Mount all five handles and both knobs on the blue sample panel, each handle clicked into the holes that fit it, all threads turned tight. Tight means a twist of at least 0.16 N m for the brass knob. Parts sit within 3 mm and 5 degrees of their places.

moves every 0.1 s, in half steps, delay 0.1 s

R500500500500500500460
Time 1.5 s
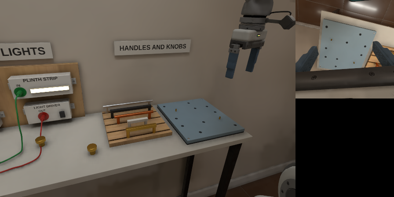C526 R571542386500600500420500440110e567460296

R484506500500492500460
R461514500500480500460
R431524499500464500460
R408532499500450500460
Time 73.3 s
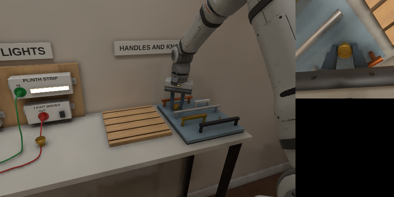C526 R532595424500600500408500539028e551482352

R500500500500628500500
R500500500500628500500
R500500500500626500500
R500500500500626500500
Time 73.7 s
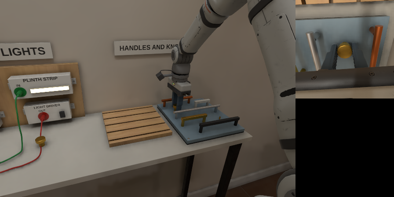C526 R532595424500600500474500596028e551482352

R500500500500626500500
R500500500500626500500
R500500500500626500500
R500500500500620500500
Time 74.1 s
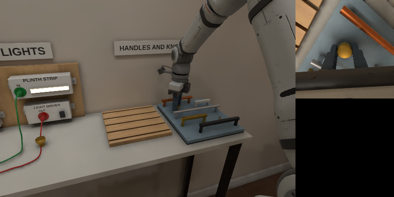C526 R532595424500600500559500581028e551482352

R500500500500578500500
hold
R500500500500506500500
hold
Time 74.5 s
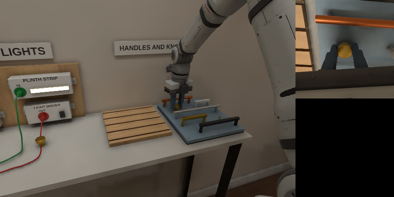C526 R532595424500600500588500547028e551482351

hold
R500500500500498500510
R500500500500500500509
R500500500500500500500
hold
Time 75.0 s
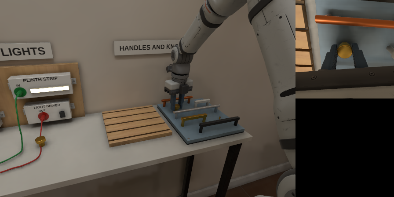C526 R532595424500600500588500547033e551482352

R500500500500492500500
R500500500500450500500
R500500500500404500500
R500498500500380500500
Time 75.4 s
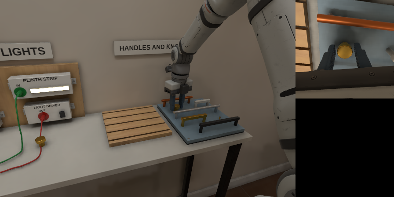C526 R532595424500600500582500558037e551482352

R501498498500374500500
R501500498500374500500
R500500500500374500500
R500500500500374500500
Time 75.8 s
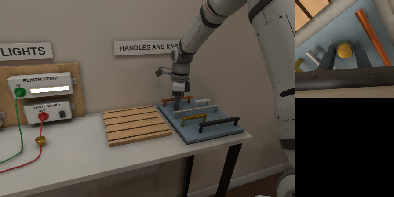C526 R532595424500600500508500600037e551482351

R500500500500372500500
R500500500500372500500
R500500500500374500500
R500500500500374500500
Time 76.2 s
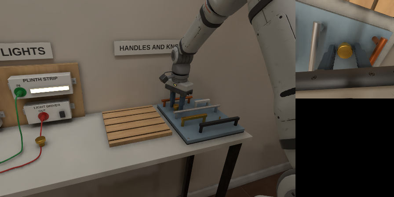C526 R532595424500600500427500568037e551482351

R500498500500374500500
R500498500500374500500
R500500500500374500500
R501500498500374500500
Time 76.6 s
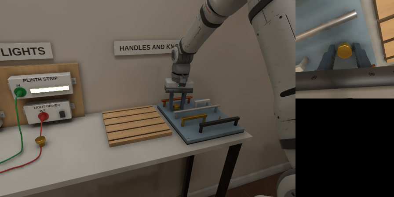C526 R532595424500600500401500485037e551482351

R501500498501374498500
R500500500501374498500
R500500500500372500500
R500500500500372500500
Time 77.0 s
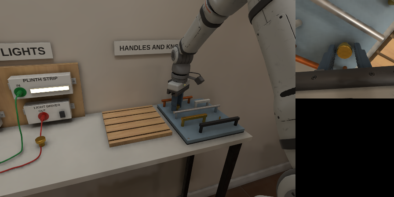C526 R532595424500600500450500414037e551482351

R500498500500374500500
R500498500500374500500
R500500500500382500484
R500500500500424500500
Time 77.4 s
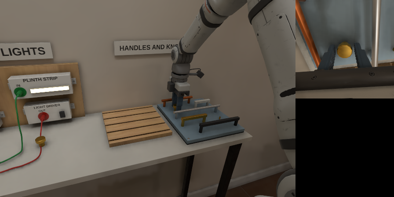C526 R532595424500600500537500407037e551482352

R500500500500470500500
hold
hold
hold
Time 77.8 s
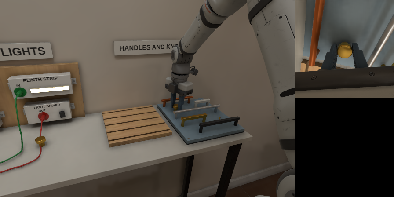C526 R532595424500600500566500425029e551482352

R500500500500508500500
R500500500500550500492
R500500500500596500500
R500500500500620500500
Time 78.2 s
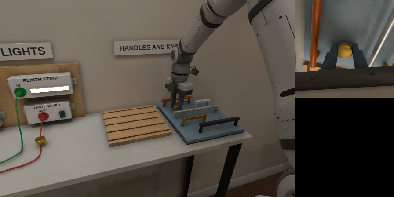C526 R532595424500600500555500417028e551482352

R500500500500626500500
R500500500500626500500
R500500500500626500500
R501500498500626500500
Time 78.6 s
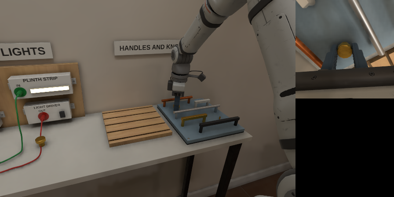C526 R532595424500600500471500404028e551482352

R501500498500626500500
R501500498500628500500
R501500498500628500500
R501500498500626500500
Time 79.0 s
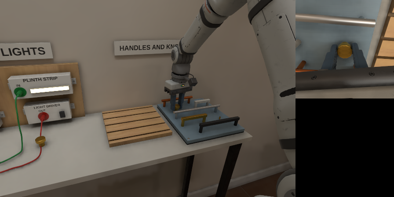C526 R532595424500600500407500463028e551482351

R501500498500626500500
R501500498500626500500
R501500498500626500500
R498500499499626502500
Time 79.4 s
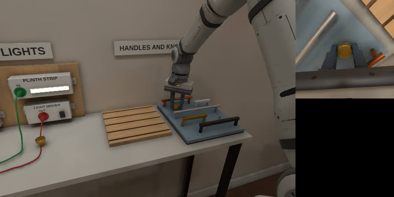C526 R532595424500600501413500549028e551482351

R498500499499628502500
R498500499500628500500
R498500499500626500500
R498500499500626500500
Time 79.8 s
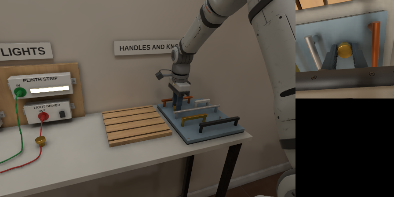C526 R532595424500600500485500599028e551482352

R500500500500626500500
R500500500500626500500
R500500500500618500500
R500500500500578500500
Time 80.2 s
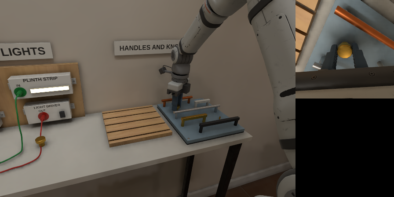C526 R532595424500600500567500574028e551482352

hold
R500500500500506500500
hold
hold
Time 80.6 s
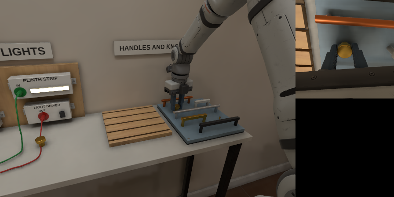C526 R532595424500600500588500547028e551482352

R500500500500500500510
R500500500500500500509
hold
hold
